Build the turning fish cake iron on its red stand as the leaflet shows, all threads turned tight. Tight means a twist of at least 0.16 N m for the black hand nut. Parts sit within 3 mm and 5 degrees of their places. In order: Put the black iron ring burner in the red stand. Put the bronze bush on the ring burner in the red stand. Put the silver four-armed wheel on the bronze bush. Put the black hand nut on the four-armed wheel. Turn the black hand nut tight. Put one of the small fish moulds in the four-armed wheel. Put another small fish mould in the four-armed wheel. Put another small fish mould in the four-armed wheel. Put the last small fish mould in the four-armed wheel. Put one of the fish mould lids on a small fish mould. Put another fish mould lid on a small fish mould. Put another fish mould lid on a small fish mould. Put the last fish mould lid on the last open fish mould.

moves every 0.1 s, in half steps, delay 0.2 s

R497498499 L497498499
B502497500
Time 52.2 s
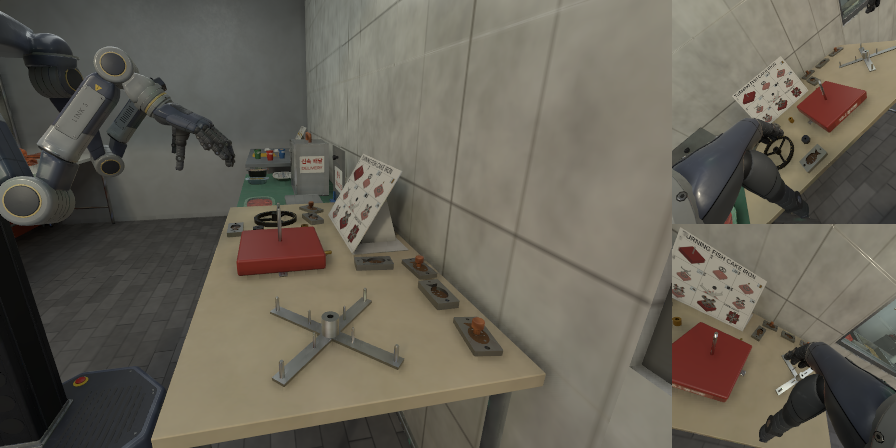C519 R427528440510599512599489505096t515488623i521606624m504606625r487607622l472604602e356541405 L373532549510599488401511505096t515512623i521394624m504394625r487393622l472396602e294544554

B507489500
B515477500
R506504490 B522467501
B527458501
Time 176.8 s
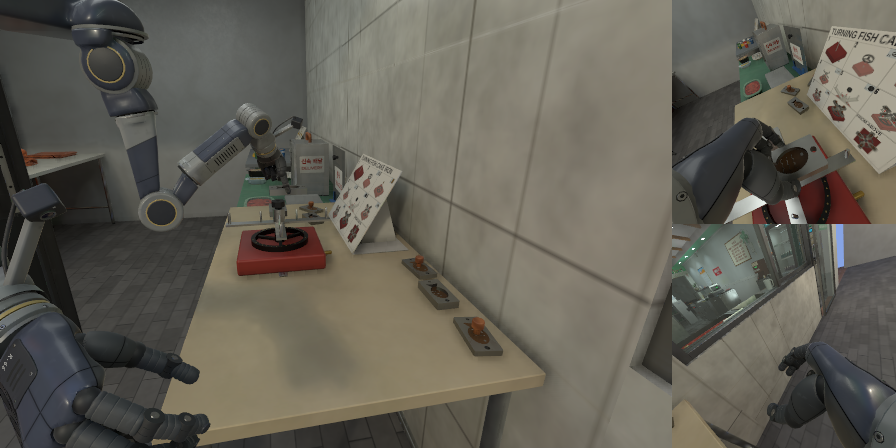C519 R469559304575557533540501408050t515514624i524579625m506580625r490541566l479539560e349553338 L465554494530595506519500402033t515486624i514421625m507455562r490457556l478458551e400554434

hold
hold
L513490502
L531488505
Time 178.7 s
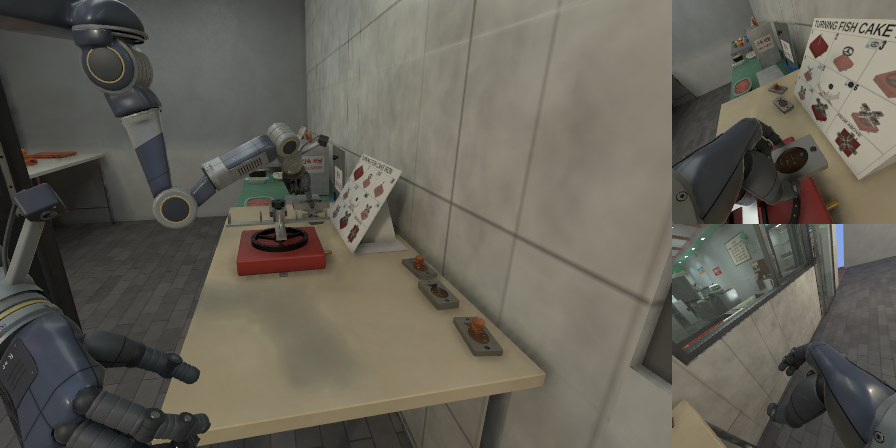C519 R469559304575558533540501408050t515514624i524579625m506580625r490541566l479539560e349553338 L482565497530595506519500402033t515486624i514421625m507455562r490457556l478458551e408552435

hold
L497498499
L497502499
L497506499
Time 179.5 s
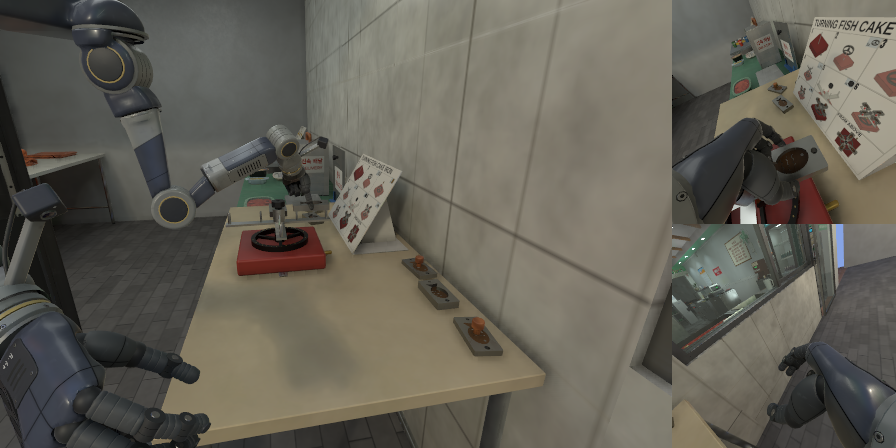C519 R469559304575557533540501408050t515514624i524579625m506580625r490541566l479539560e349553338 L482567497531595506519500402033t513486624i516421626m507455562r490457556l478458551e407552435

L497508499
L497508499
L497508499
L497508499
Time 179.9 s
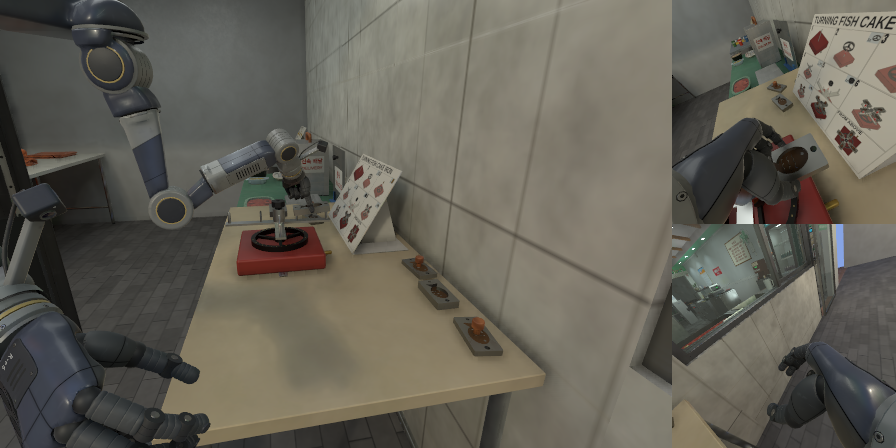C519 R469559304575557533540501408050t515514624i524579625m506580625r490541566l479539560e349553338 L482569497531595506519500402033t515486624i516421626m507455562r490457556l478458551e406553435

L496508500
L496506500
L497506499
L497508499
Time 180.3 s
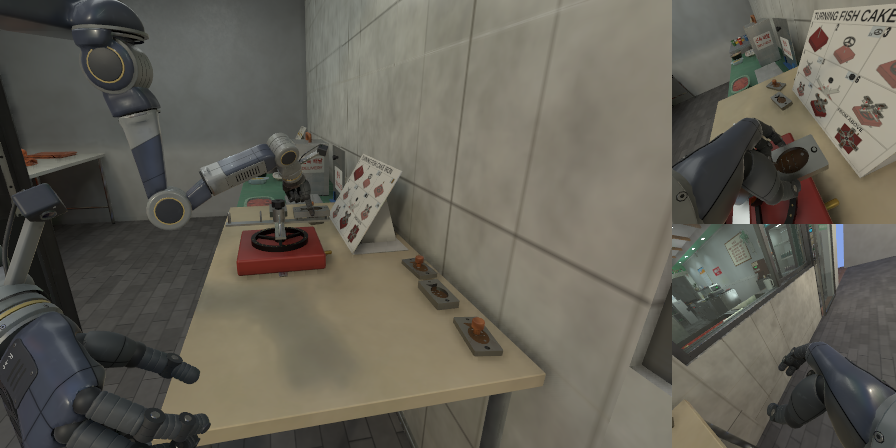C519 R469559304575557533540501408050t515514624i524579625m506580625r490541566l479539560e349553338 L482572497531595506519500402033t515486624i516421626m507455562r490457556l478458551e405553435

L497508499
L497508499
L497508499
L497504499t503481497i501519496
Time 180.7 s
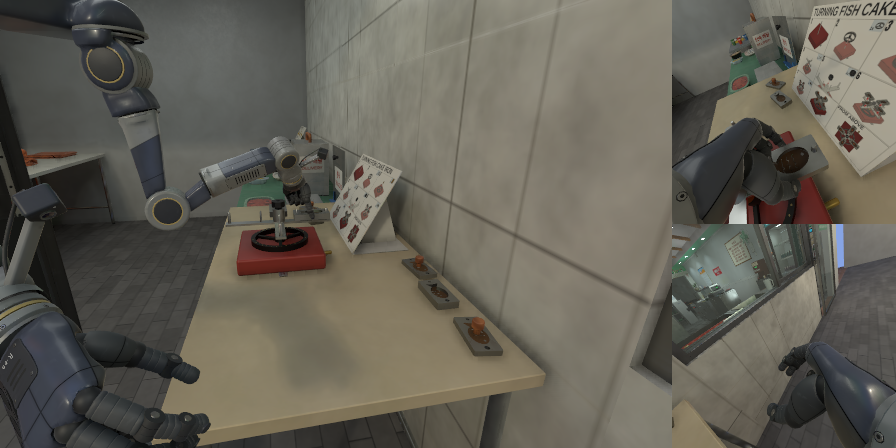C519 R469559304575557533540501408050t515514624i524579625m506580625r490541566l479539560e349553338 L482574497531595506519500402033t515486624i516421626m507455562r490457556l478458551e404553434

hold
hold
L496498500501500497500t501486498i501514498
L495498499501500495500t500495500i500505500
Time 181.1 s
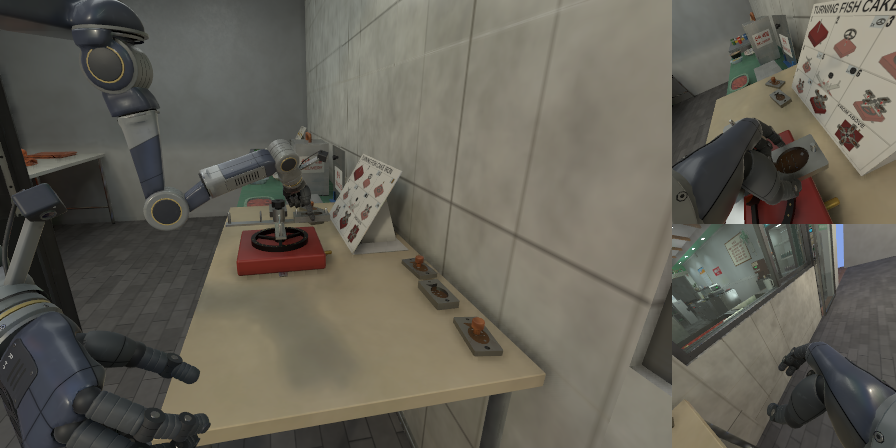C519 R469559304575557533540501408050t515514624i524579625m506580625r490541566l479539560e349553338 L482575497531595506519500402033t516486624i515421625m507455562r490457556l478458551e403553434

L495496499500500493500t500501500i500499500
L496494498501500495500t500502500i500498500
L496496500501500497500t500503500i500497500
Lt500504500i500496500
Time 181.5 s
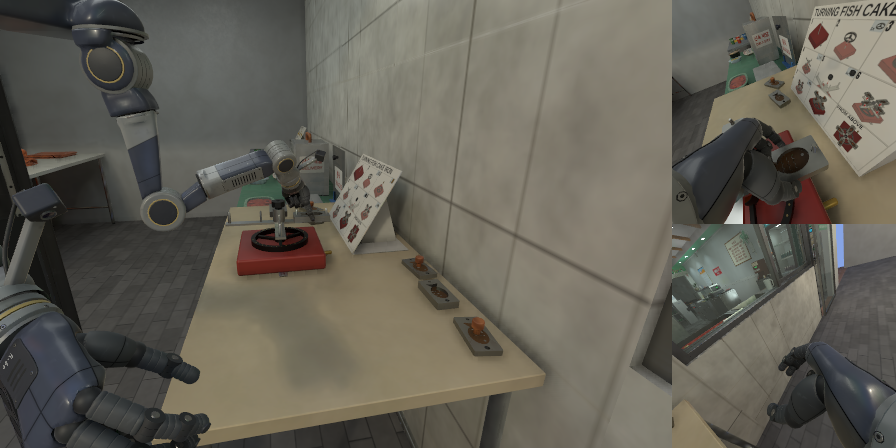C519 R469559304575557533540501408050t515514624i524579625m506580625r490541566l479539560e349553338 L481575497535594507519500402036t516488624i515419625m507455562r490457556l478458551e401553434

Lt500507500i501492500m500501505r500502504l501502503
Li500494500m500502507l500501503
Lt499504500m500501508r500502507l500501504
Lm500500506r500500504l500501502
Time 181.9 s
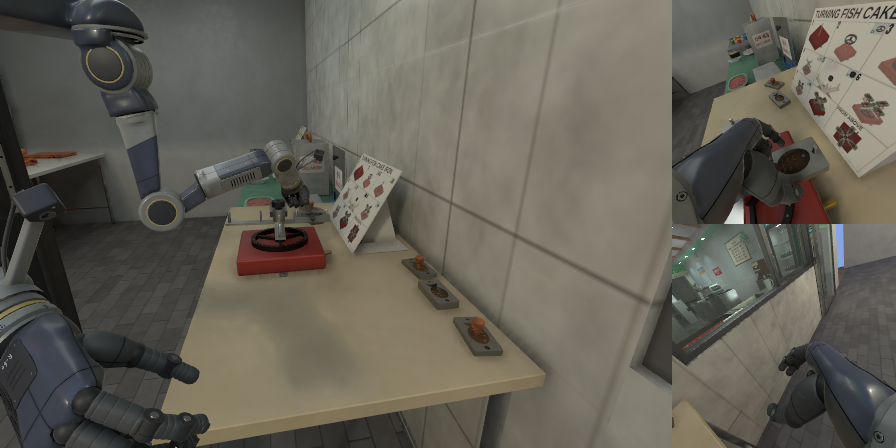C519 R468559304575557533540501408050t515514624i524579625m506580625r490541566l479539560e349553338 L481575497535593507519500402045t516494625i515413625m507456565r490458558l478459553e401554434

L499488498500502500500m500500504r500500504l500500502
L501472497500504500500l501502503
L508458493500512500500m500500502r500500502
L517452485499524503500r500500502l501501503
